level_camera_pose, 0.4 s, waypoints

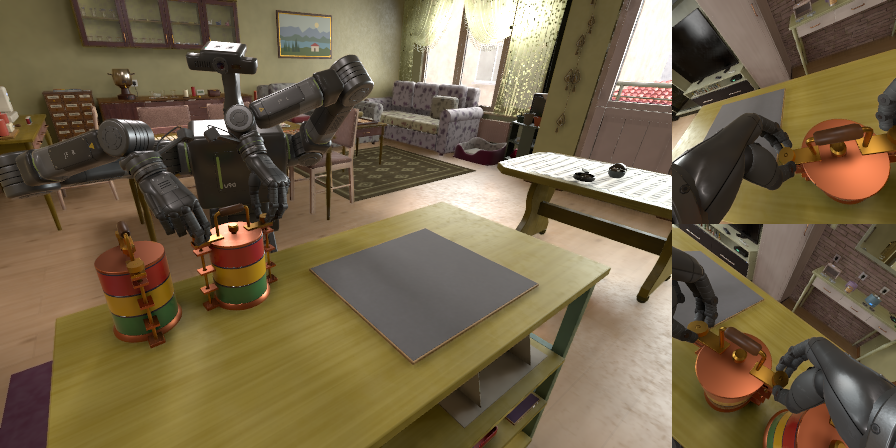R -281 325 620, 14 98 15, 72 0 -69, 19, tips 15 31 123, 24 65 125, 6 64 125, -10 40 60, -21 40 55. L -162 326 726, -11 98 -17, -85 0 53, 19, tips 16 -31 123, 24 -64 125, 6 -64 124, -10 -41 61, -21 -40 55. Base. Camera 508, 1 43 90, 100 -1 0
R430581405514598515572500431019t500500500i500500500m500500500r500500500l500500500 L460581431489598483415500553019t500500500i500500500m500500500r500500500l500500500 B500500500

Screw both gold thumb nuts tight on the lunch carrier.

R430581405521598500498500400004t502520494i498488497m500490497r500500498l500501497 L460581432479598496480500598004t500480493i498508497m500510497r500499496l500500497
